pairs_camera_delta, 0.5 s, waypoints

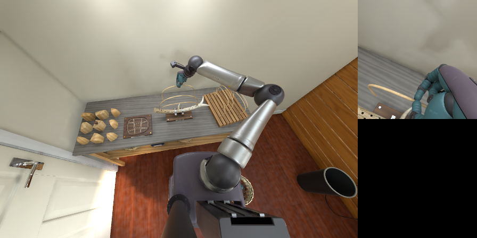R -10 -222 802, -30 66 69, -15 -75 65, 0, tips 18 36 107, 19 51 109, 7 45 63, -10 43 56, -22 41 51. Base. Head 0 60. Camera 865, 0 -50 -87

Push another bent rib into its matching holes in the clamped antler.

position x=+2 y=+13 z=+1 rotation rx=-16.0 ry=-1.8 rz=-0.7 thumb thumb_x=+0 thumb_y=+5 thumb_z=-2 index index_x=+1 index_y=-6 index_z=-3 middle middle_x=+0 middle_y=-1 middle_z=+1 ring ring_x=+0 ring_y=+0 ring_z=+0 little little_x=+0 little_y=+0 little_z=+0 | base forward=+0 left=+0 turn_left=+0.0
